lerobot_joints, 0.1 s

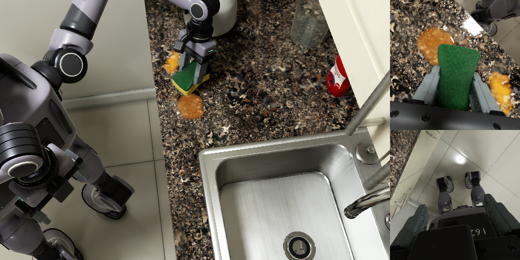R joints 152 2 -112 70 -27 100 -119, 341 0 1189, 0 0 -100, 0 -100 0, 94. L joints 41 116 -41 107 130 -85 78, 281 475 970, 5 -34 -94, -98 16 -11, 48. Torso joints 293. Camera 672 -30 1905, -27 35 -90, 80 60 0
{"right_j1.pos": 151.9, "right_j2.pos": 1.6, "right_j3.pos": -111.5, "right_j4.pos": 69.6, "right_j5.pos": -27.0, "right_j6.pos": 99.5, "right_j7.pos": -119.1, "right_grip.pos": 100, "left_j1.pos": 40.8, "left_j2.pos": 116.3, "left_j3.pos": -40.8, "left_j4.pos": 107.2, "left_j5.pos": 129.8, "left_j6.pos": -84.8, "left_j7.pos": 77.8, "left_grip.pos": 51, "t1.pos": 292.8}

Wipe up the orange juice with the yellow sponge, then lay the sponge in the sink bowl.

{"right_j1.pos": 151.8, "right_j2.pos": 1.6, "right_j3.pos": -111.5, "right_j4.pos": 69.6, "right_j5.pos": -27.0, "right_j6.pos": 99.5, "right_j7.pos": -119.1, "right_grip.pos": 100, "left_j1.pos": 42.5, "left_j2.pos": 117.9, "left_j3.pos": -43.8, "left_j4.pos": 109.9, "left_j5.pos": 130.0, "left_j6.pos": -84.0, "left_j7.pos": 74.3, "left_grip.pos": 50, "t1.pos": 292.8}
